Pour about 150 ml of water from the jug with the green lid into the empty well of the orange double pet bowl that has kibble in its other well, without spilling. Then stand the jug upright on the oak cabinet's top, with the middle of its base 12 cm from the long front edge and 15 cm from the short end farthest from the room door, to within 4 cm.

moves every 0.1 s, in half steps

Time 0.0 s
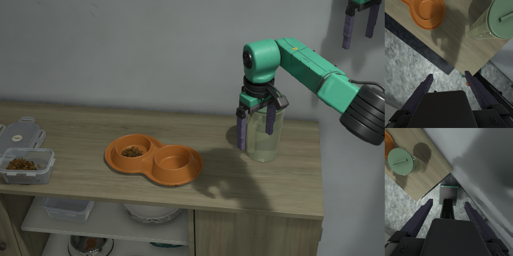C539 R607702585500600500580500560080e681652581 L536732522500600500580500560080e582668463

R504498499 L504498499
R504502499 L504502499
R504514499e498514500 L504512499e498514502
R504526499e498530500 L504526499e498530502
R504538499e498540500 L504536499e498540500
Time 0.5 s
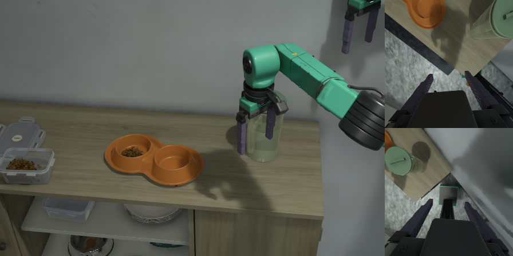C539 R607706585500600500580500560080e681655581 L536736522500600500580500560080e582671463

R504548499e500542502 L502546500e498542500
R504550499e501542504 L502550500e498544500
R504542499e498542502 L504544499e498542500
R504538499e498540500 L504538499e500540500
R504534499e498540498 L504532499e500538502
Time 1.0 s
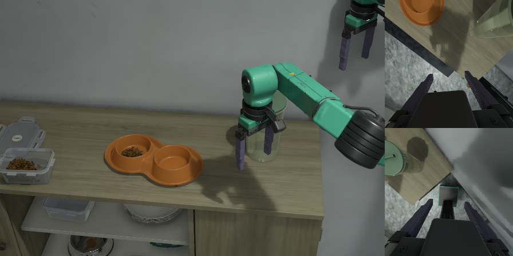C539 R607718585500600500580500560080e681666582 L536748522500600500580500560080e581682463

R504536499e498540498 L504534499e500540502
R504540499e498542500 L504538499e498542500
R504540499e498542500 L504538499e498542500
R504538499e498542500 L504538499e500540500
R504538499e498542500 L504538499e498540502
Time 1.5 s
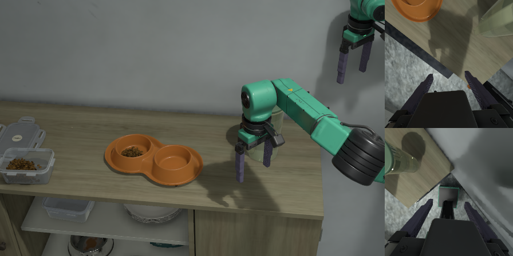C539 R607730585500600500580500560080e681677581 L536760522500600500580500560080e581693463

R504538499e498542500 L504538499e498542502
R504534499e498542498 L504534499e498540502
R504524499e495538497 L502524500e500536502
R504512499e495522497 L502510500e500520502
hold
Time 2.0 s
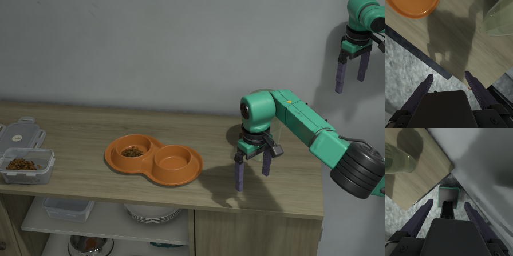C539 R607737585500600500580500560080e681687581 L535767522500600500580500560080e582703463

hold
R504500499
L504500499
L504500499500500500494
L507492507505498505500
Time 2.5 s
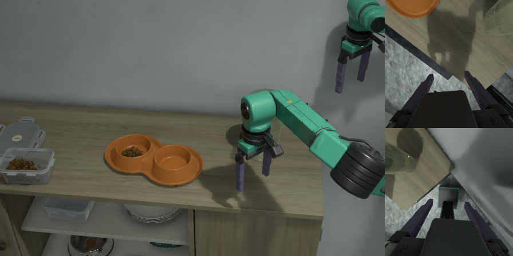C539 R607737585500600500580500560080e681687581 L536767522500600500580500560078e582702463

L513480518510494510488
L519468525515490516500
L523462530517488519491
L524460534520488521500
L524460536522486523491e524508472
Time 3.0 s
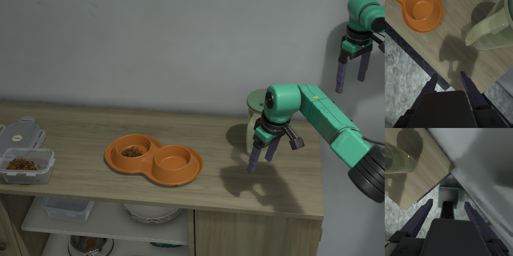C539 R607737585500600500580500560080e681687581 L541758530482597515573503569048e589700458

L522460537522486521500e520512472
L522460535520488521492e517508479
L522458535520488521500e520504484
L524458534522488521492e518504487
L524458534520488521500e508510486
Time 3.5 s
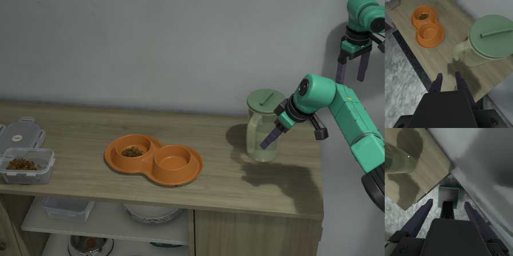C539 R607737585500600500580500560080e680687581 L546747539460587529563503578032e595702452

L524458532520488521495e498512490
L519464527517490517500e501504496
L516472522515492514500e550464508
L511482514510496509500e569450515
Le540474509
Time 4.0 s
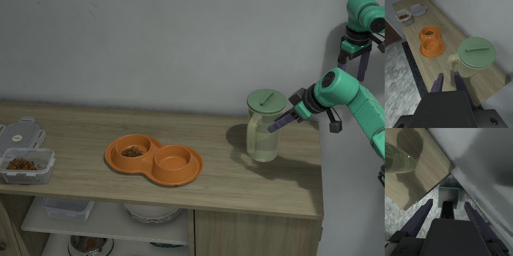C539 R607737585500600500580500560080e680687581 L550740545447577536556500583027e603697452

hold
L500498498500500500500
hold
hold
hold
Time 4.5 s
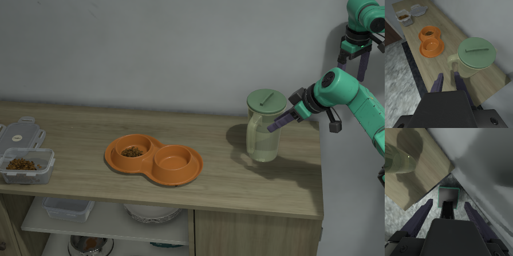C539 R607737585500600500580500560080e680687581 L550740545447577536557500582027e605697453

L508496499
L510496498e515492504
Le515490506
hold
hold
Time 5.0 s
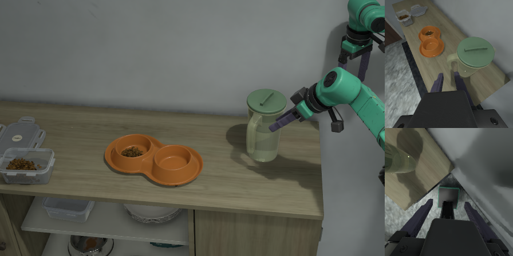C539 R607737585500600500580500560080e681687581 L551739545447577536557500582027e607695453

L491514508e503486516
L479530518
L470540523500498500500
L468546526
L473544523e470490527
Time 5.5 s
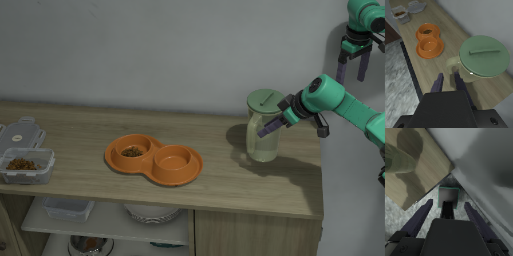C539 R607737585500600500580500560080e680687581 L543749551447577535556501583027e604691461

L479538518e462502517
L480532514e459510511
L482528513502500502500e457516507
R504498499 L482530513e452520506
L482528513e452522506
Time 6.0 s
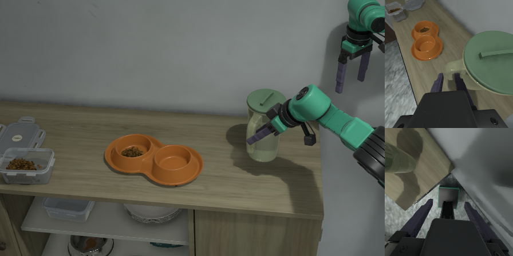C539 R607737585500600500580500560080e681687581 L537759555447577536556500583027e592694464

L482526513e454526506
L486522511e460528503
L493512505e476518500
hold
hold
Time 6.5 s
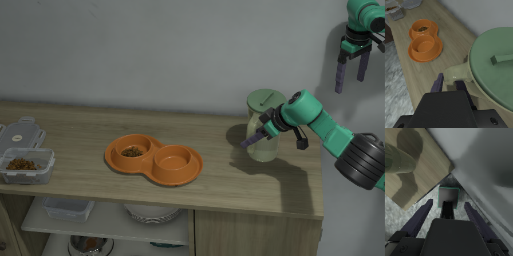C539 R607737585500600500580500560080e681687581 L534763557447577536556500583027e584699465

L506496499500500500473
hold
hold
hold
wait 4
L500498500
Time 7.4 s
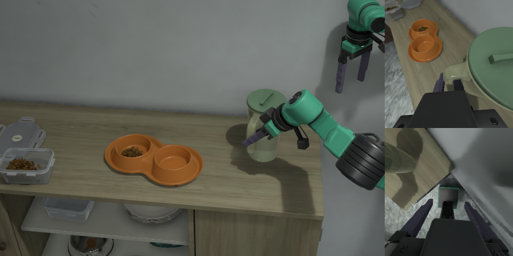C539 R607737585500600500580500560080e681687581 L534763557447577536556500583019e584699465

hold
hold
hold
L493488495
L482478489
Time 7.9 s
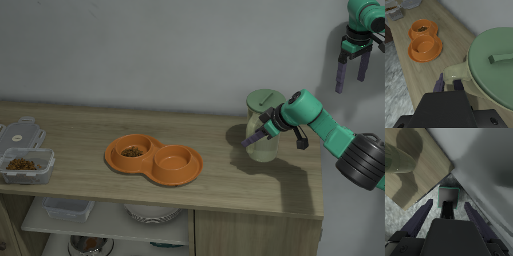C539 R607737585500600500580500560080e681687581 L533762557447577536556500583019e584699465

L473468482
L467462475502498502500
L458460467501498504500
L445464461499496504500
L428470458497496505500e494504501
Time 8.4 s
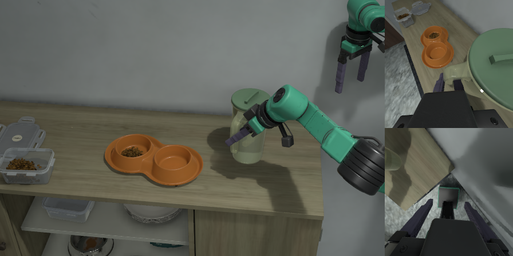C539 R607737585500600500580500560080e681687581 L521755549444577532555506583019e585700462

L417472453493496507500e491502508
L414466450491494508500e486504513
L415456452490494510500e483502517
L419444451486494511500e482498525
L421438453482494513500e481496534
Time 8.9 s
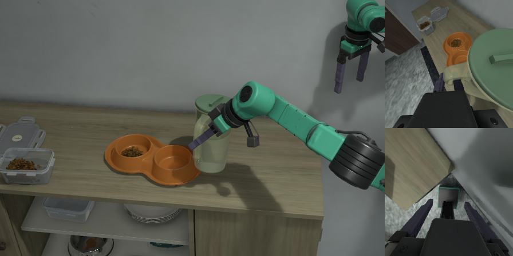C539 R607737585500600500580500560080e681687581 L495747536437576518550522584019e582699467

L421442455482496515500e480496538
L422456457480496516500e476498541
L424480460478496514500e470510540
L429502463478496514500e463524535
L438512468480498514500
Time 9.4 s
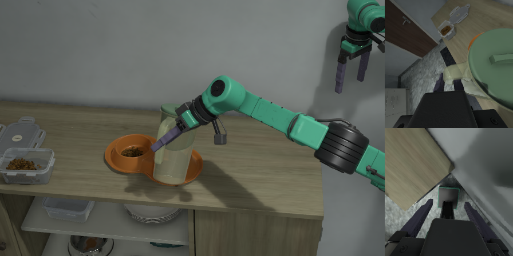C539 R607737585500600500580500560080e681687581 L475740526428569500543544579019e575701478

L449512472482498511500
L461508476483498509500
L471504483487500508500
L482500489491500506500
L488498492495500505500
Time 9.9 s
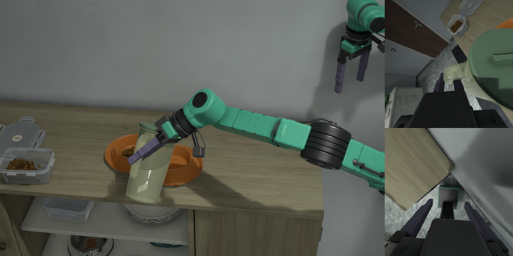C539 R607737585500600500580500560080e681687581 L459745519421560486536562570019e570705485

L497494496498500502500
L506494499
hold
hold
hold
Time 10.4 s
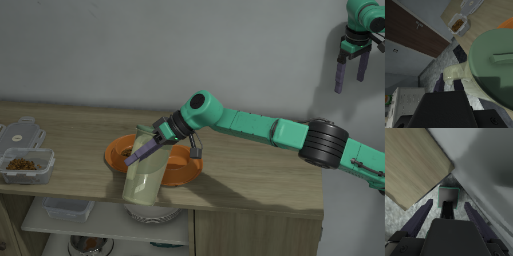C539 R607737585500600500580500560080e681687581 L458745519421559485535564569019e569705486

hold
L510492500
L512490500
hold
hold
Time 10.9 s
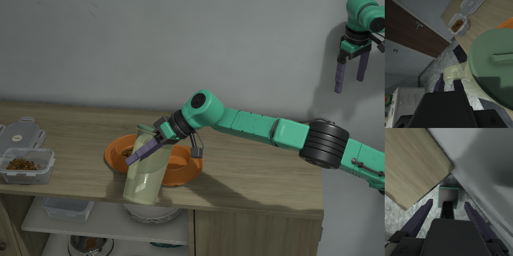C539 R607737585500600500580500560080e681687581 L458745519421559485535564569019e570705486

hold
hold
hold
hold
hold
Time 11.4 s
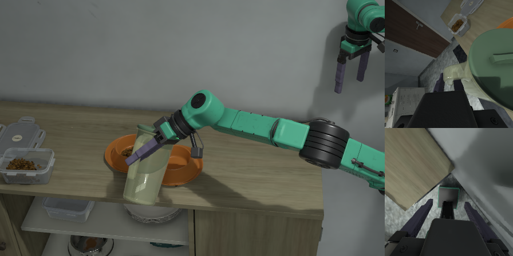C539 R607737585500600500580500560080e681687581 L458745519421559485535564569019e570705486

hold
hold
hold
hold
L508490501500500502500
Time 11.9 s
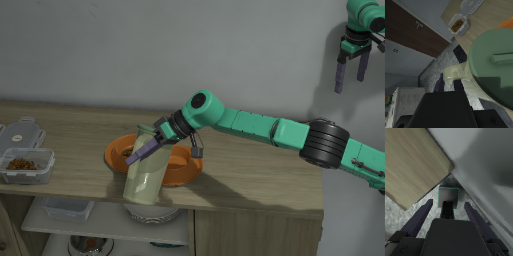C539 R607737585500600500580500560080e681687581 L459745519421559485535564569019e570705486

L508490501496500503500
L511490502492500503500
L511490504491500506500
L511488504491500506500e495506505
L511490504491500506500e492510501
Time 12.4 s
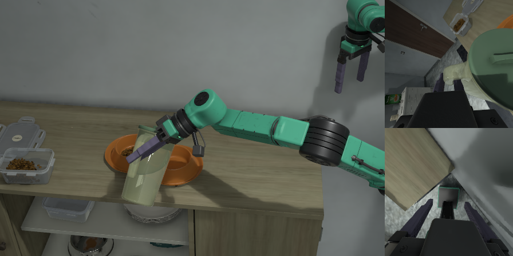C539 R607737585500600500580500560080e681687581 L459744519418554480532571563019e569705487

L511492502493500505500
L508492501496500503500
L508490501496500501500
L511490502496500503500e494508501
Le491512495
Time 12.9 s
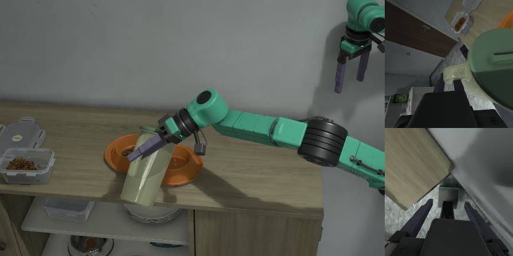C539 R607737585500600500580500560080e681687581 L459744520417551477530575559019e569706488

L508494501498502502500
hold
L509492503498500502500
L509492503496500503500
L509492503496500503500
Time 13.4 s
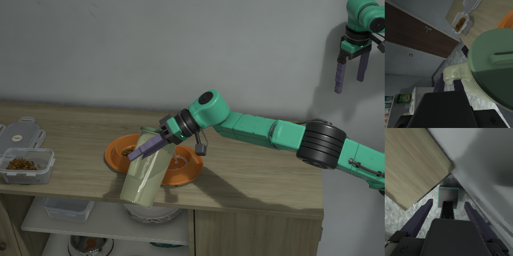C539 R607737585500600500580500560080e681687581 L460744521416548476528578556019e568706487

L509492503498500502500
L510490500498500502500
L510492500496500503500
hold
L508494501498500500500
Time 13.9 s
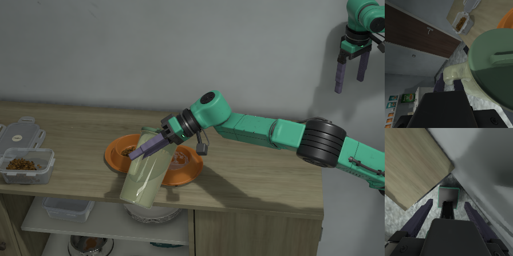C539 R607737585500600500580500560080e681687581 L460744521415546474527580554019e568706488

L508492501498500500500
L509492503498500502500
L509492503498500502500
L508492501496500503500
L508492501
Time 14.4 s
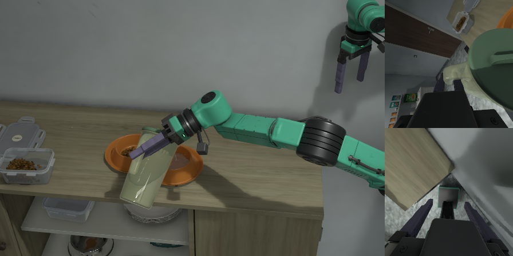C539 R607737585500600500580500560080e681687581 L460744522414544473526582551019e568706489

L508494501498500502500e494508503
Le492512499
L508494501498500500500
Le492510501
L508492501498500502500
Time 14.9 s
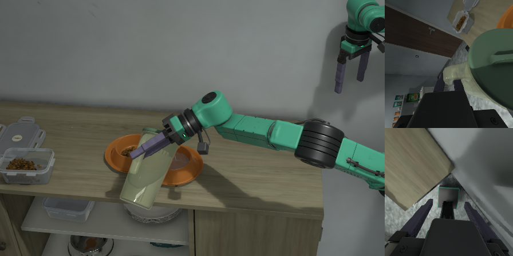C539 R607737585500600500580500560080e681687581 L460744522414543472525583550019e567708488

hold
hold
hold
hold
hold
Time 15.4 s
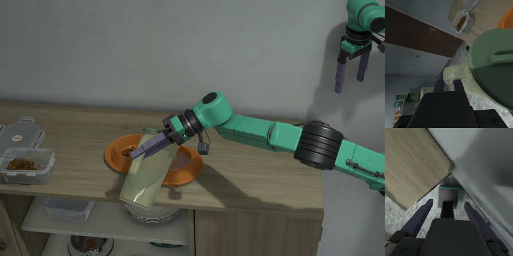C539 R607737585500600500580500560080e681687581 L461744522414542472525583549019e567708488

hold
hold
hold
hold
hold
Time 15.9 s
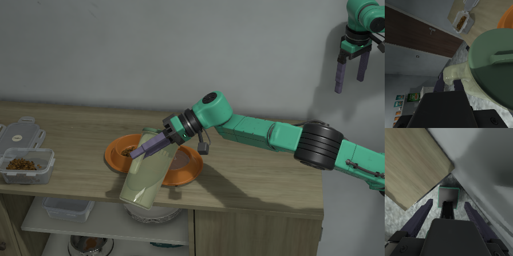C539 R607737585500600500580500560080e681687581 L461744522414542472525583549019e567708488

hold
hold
hold
hold
hold
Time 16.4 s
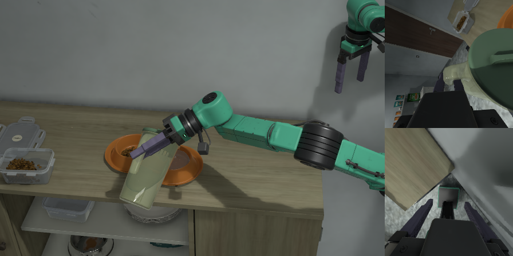C539 R607737585500600500580500560080e681687581 L461744522414542472525583549019e567708488

L506492497504500499500
L503492495510500496500
L503492491515500493500
L502492489517500493500
L505492491517500495500
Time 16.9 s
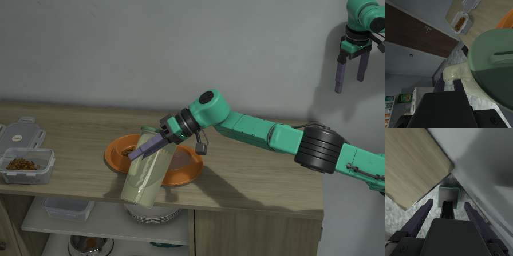C539 R607737585500600500580500560080e681687581 L460744521416548476529578556019e567709486

L511492494517502493500
L522492498519506491500
L533490501519508491500
L543490505518512489500
L554490507522516488500
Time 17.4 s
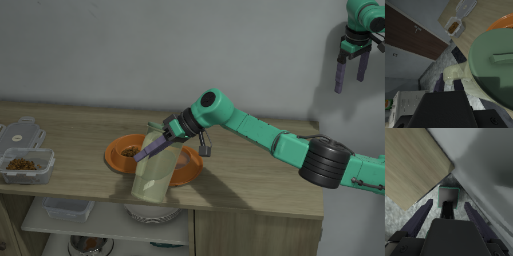C539 R607737585500600500580500560080e681687581 L465744520421561491541563566019e569710475

L561488510524518488500
L561490512524518486500
L563492514524518484500
L566496517524520484500e509546456
L571508522522522484500e510542462
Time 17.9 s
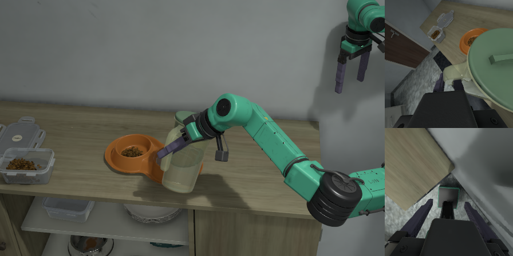C539 R607737585500600500580500560080e681687581 L479743523430570516559543569019e572721460

L576518528519522483500
L580522527517522481500
L583524524517522481500
L586524526515524481500
L588520530513526482500
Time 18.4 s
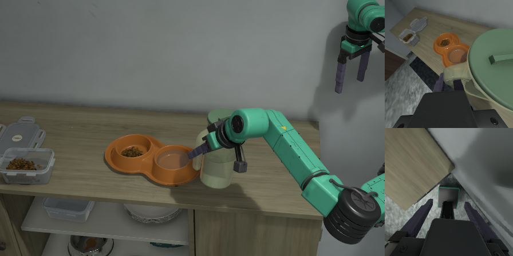C539 R607737585500600500580500560080e681687581 L501750531451575544580519557019e580722451

L593516533511526482500
L595514535509526484500
L589510534508524486500
L578510529506522487500
L560512520506516489500
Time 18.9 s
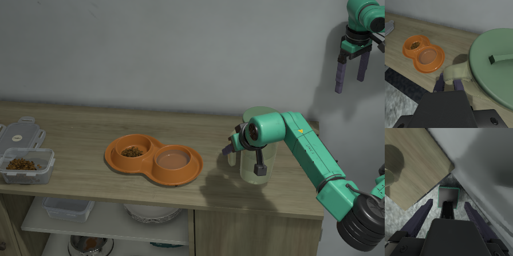C539 R607737585500600500580500560080e681687581 L523755539472577558593505537019e585722446

L545516515505510491500
L532518509503508493500
L521518505503504493500
L513516502503502495500
L508516499
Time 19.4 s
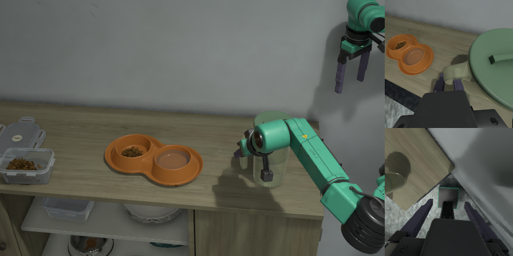C539 R607737585500600500580500560080e681687581 L530761542479576561595501532019e587722445

hold
L508500499
hold
hold
L504494499
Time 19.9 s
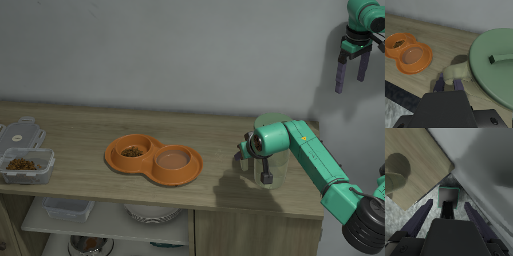C539 R607737585500600500580500560080e681687581 L530762541480576561595500532019e587722445

hold
hold
hold
L504494497500500500500
hold
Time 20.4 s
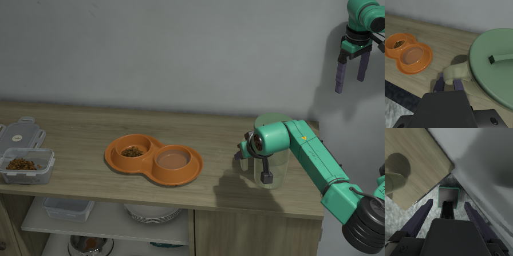C539 R607737585500600500580500560080e681687581 L530762541479576561595501532019e587722445

hold
hold
L506496499500500500510
L504500501500500500508
L504502501502500498500
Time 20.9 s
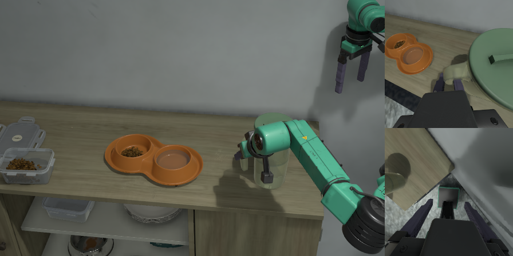C539 R607737585500600500580500560080e681687581 L530762541479576561595501532029e587722445

hold
L504500499500500498500
hold
hold
hold
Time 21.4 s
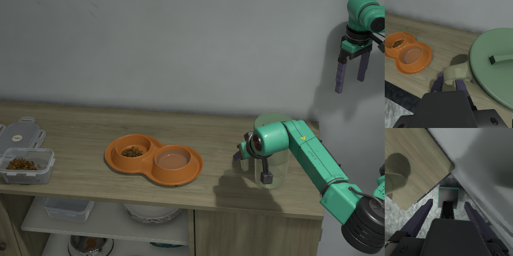C539 R607737585500600500580500560080e681687581 L530763542480577561595499532027e586723445

hold
L505490493
L508480486
L510468476
L515458467500500500507
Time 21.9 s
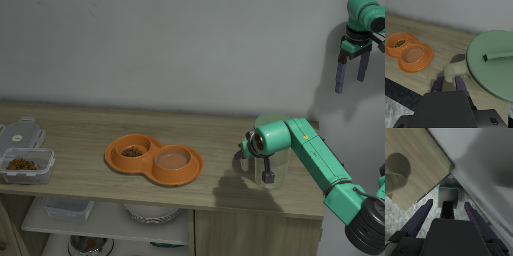C539 R607737585500600500580500560080e681687581 L531759539480577561595499532027e589722444

L516452463
L518448460500500500521
L517446459
L517442457500502500507
L516448461
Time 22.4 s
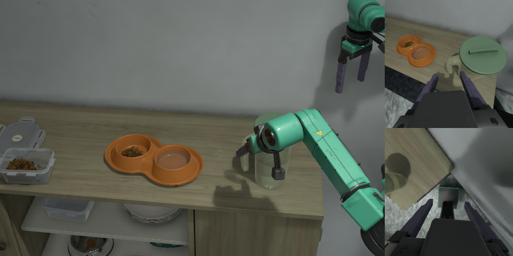C539 R607737585500600500580500560080e681687581 L534745527480576562595499532055e596723440

L513460469
L511476482
hold
L504496499
hold
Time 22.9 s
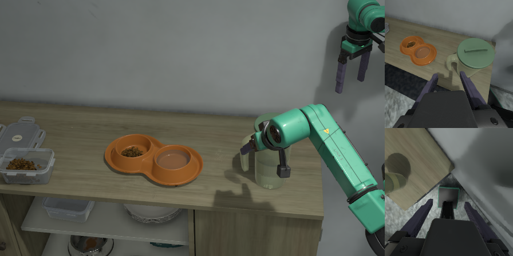C539 R607737585500600500580500560080e681687581 L536739523480576562595499531055e597723439

hold
hold
L502498500
L500500500
L500500500
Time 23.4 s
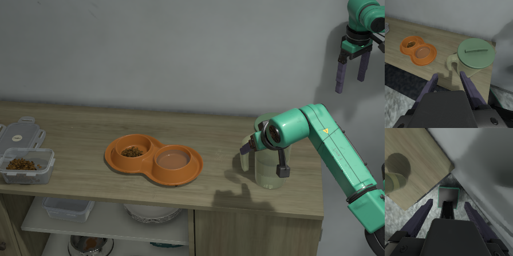C539 R607737585500600500580500560080e681687581 L536740523480576561595499531055e597723439

hold
hold
hold
hold
hold
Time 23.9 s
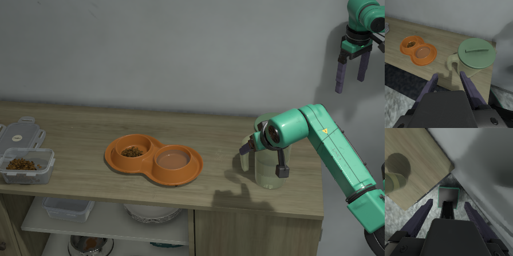C539 R607737585500600500580500560080e681687581 L536740523480576561595499531055e597723439

hold
hold
hold
hold
hold
